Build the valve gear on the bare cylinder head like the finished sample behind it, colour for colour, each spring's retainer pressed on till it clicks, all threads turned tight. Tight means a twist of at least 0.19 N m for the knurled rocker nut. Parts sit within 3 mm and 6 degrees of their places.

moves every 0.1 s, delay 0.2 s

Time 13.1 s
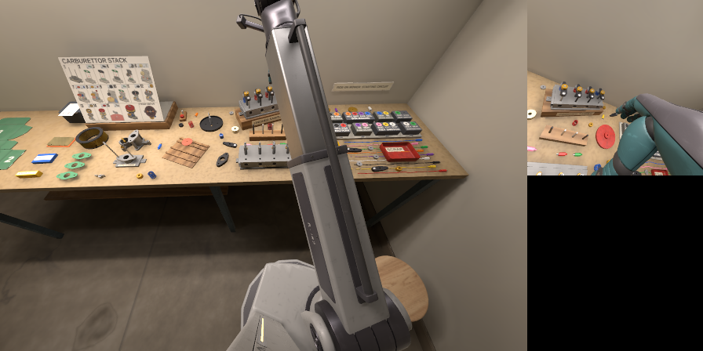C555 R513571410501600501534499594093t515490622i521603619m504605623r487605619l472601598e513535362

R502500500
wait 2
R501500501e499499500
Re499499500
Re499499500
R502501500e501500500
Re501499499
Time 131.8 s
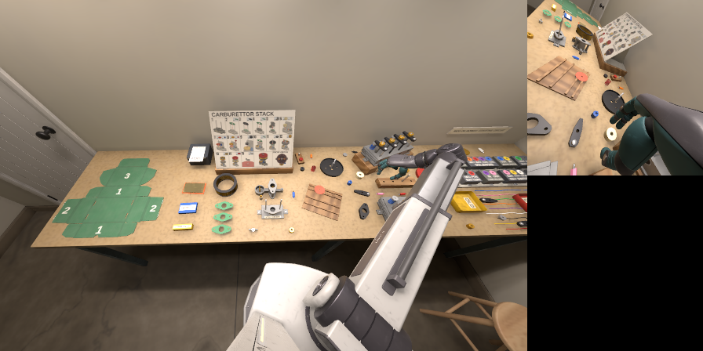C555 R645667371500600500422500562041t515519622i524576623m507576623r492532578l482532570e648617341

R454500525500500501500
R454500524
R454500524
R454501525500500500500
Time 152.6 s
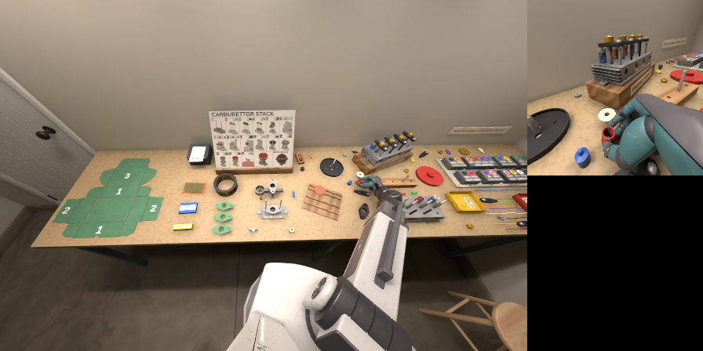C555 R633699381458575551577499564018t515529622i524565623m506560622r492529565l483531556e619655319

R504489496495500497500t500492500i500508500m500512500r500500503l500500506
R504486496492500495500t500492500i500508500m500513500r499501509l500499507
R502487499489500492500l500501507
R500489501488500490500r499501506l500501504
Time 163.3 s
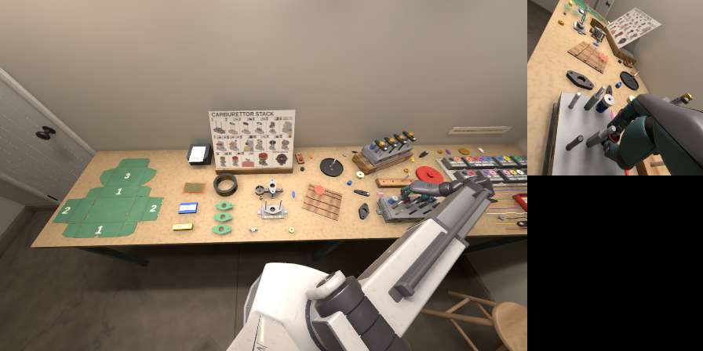C555 R671686349500600500422500562016t514530622i523561623m506562622r492528565l483531557e675634322

Rt500501500i500499500m500501500r500500501l500500501
Rt500499500i500501500r499500500l500500501
Rr500500499l500499500
R500497500t500499500i500501500m500501500r500500499
R500491500i500502500
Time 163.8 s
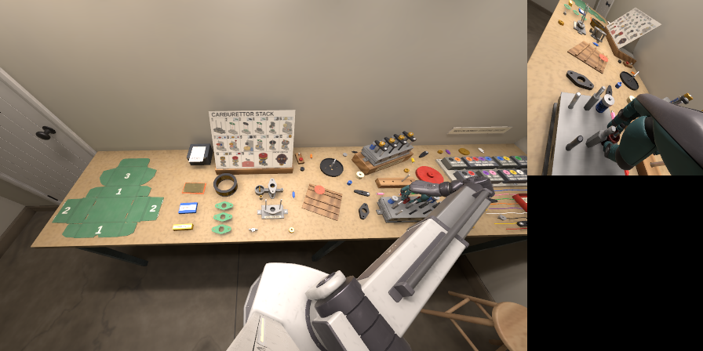C555 R671686349500600500422500562019t514529622i524562623m507563623r492528566l483531557e675634322

R500483501t500495500i500505500m500505500r500500501l501500501
R500477501i500506500m500506500r500501505l500500502
R500474501t501497500i500505500l500501507
R500474501t501500500i500503500
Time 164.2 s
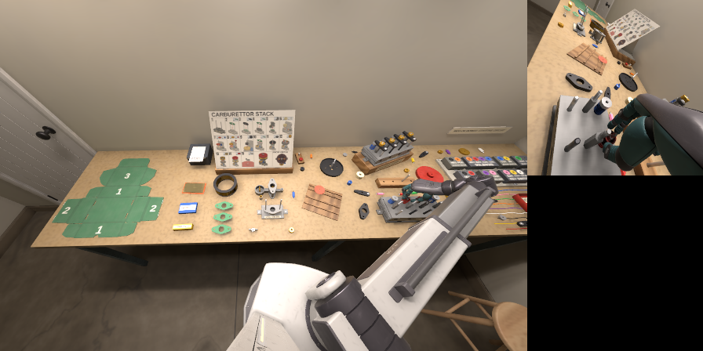C555 R671682349500600500421500562023t514527622i523565623m507565623r492528565l483530557e674630321

R500474501r499502508l500501509
R500476501i500501500r499501504l500501504
R500486500r499501503
R500495501r500501503l500501502
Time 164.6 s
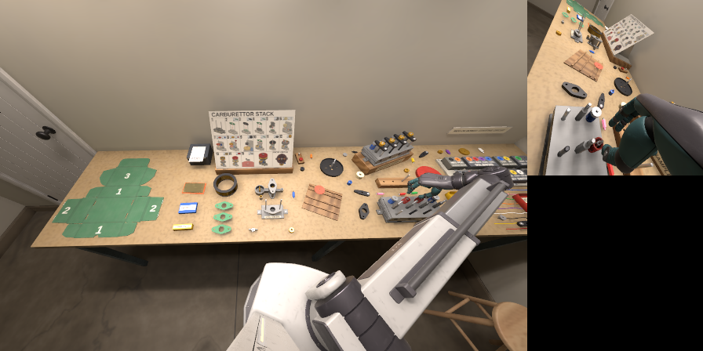C555 R672670349500600500422500562031t515524622i523570623m507570623r492529572l483531564e674620321

R500500501
Rl500501502
Rl500500503
Rt500496501i500505500m499497499
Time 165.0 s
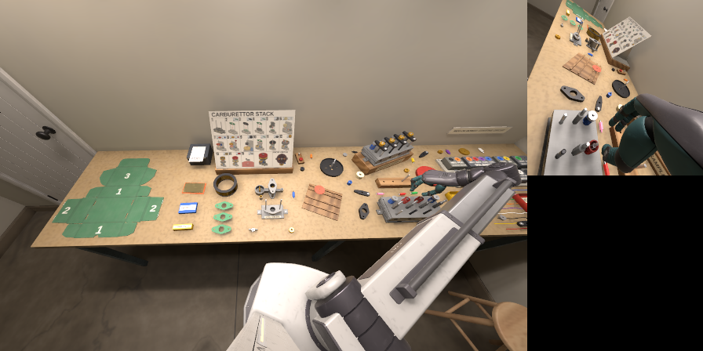C555 R671666349500600500422500562031t515525622i524570623m507570623r492531578l483532568e674617321

Rt500486502i498516500m499488495
Rt500475502i496526498m499474479
Rt500471499i495526495m500475474
Rt500479498i494517496m501482473
hold
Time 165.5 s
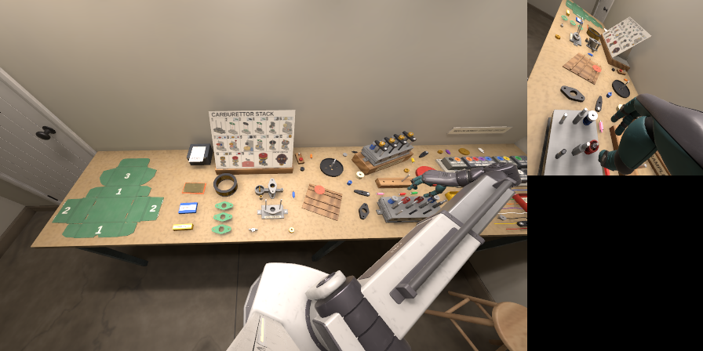C555 R671666349500600500422500562045t515511624i522586623m505556616r492531579l482532570e674617321

Rm501495491
hold
R501500503500501500500t500501500i499499501
R507502512500508500500t500505500i499495502
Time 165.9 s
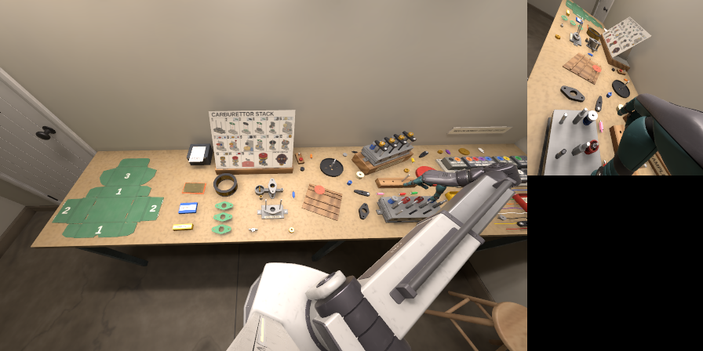C555 R671666349500600500422500562065t515491622i516603619m506538589r492531579l482532570e674617321

R514504523500516500500t500508500i499492502
R520505534499524500500t500510500i500491503
R525507541499530500500t500510499i500491500
R527508545500533500500t500510494i500491495
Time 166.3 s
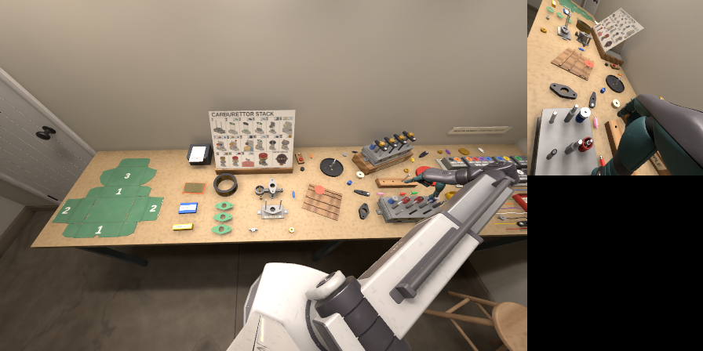C555 R675667354500600500430500571057t515495622i515598620m507536587r492531579l482532570e676618324

R526510544501533499500t500511487i500491489
R523515540501532499500t500509487i501491485
R520520534500529499500t501509490i502490489
R512523521500519499500t502509494i502490494
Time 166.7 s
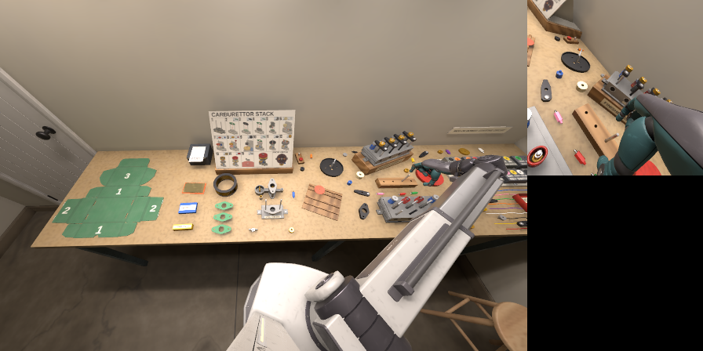C555 R684670370499600499464501593039t515507619i515587619m507536587r492531579l482532570e677621333

R505522509501510499500t501510495i501490498
R501513502501504499500t501510497i501490499
R500504500t501510499i501495500
Rt501503500i501495500
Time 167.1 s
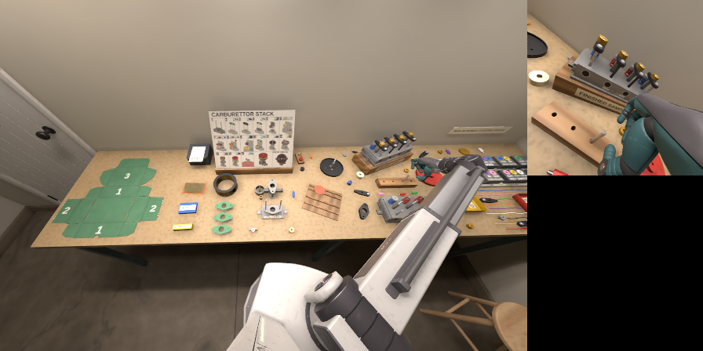C555 R691680382499600500499500600019t517521605i517573605m507536587r492531579l482532570e676629339

Rt500501500
R500500501
Rt500502500
Rt500501499i500497499m500500499r500500499
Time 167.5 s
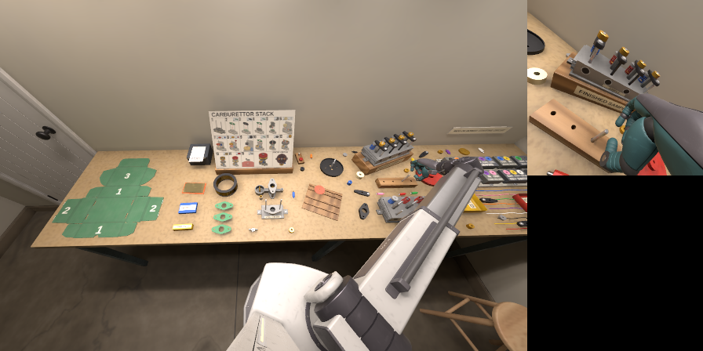C555 R691681382500600500501500600008t518528604i518566605m507536587r492531579l482532570e675630339

Rt501505498i501493497m500499497r500499497l500500498
Rt500502500i499500500m499500500r500500499l500501501
Rt500501501i500503501
R499500500i499504501m500501501
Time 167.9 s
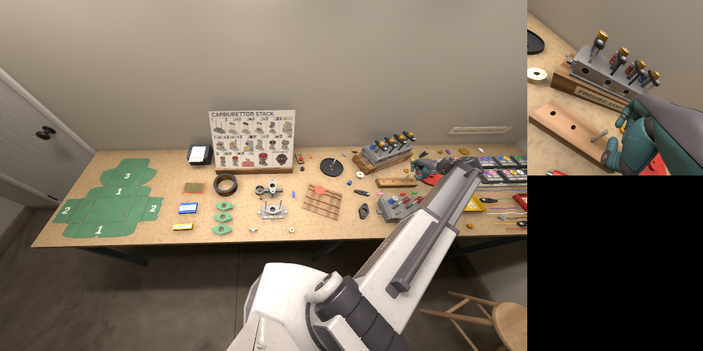C555 R691681382500600500500500600003t518530603i518562604m507536586r492531578l482532569e675630339

R496502501l500500501
R493504502
R494509501
R498513500
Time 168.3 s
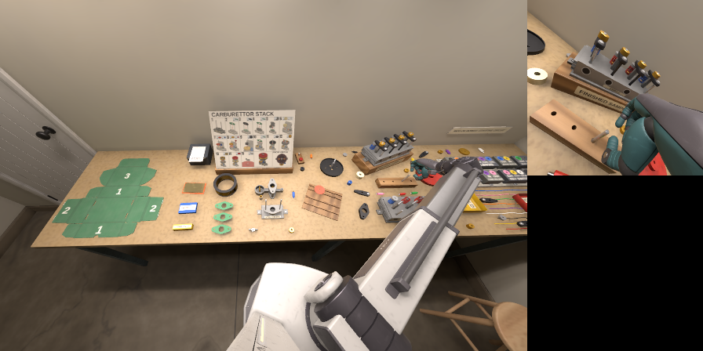C555 R691682382500600500500500600004t518531604i518564605m506536587r492531578l482533570e675630339

R500512501
R500509501
hold
R500501500
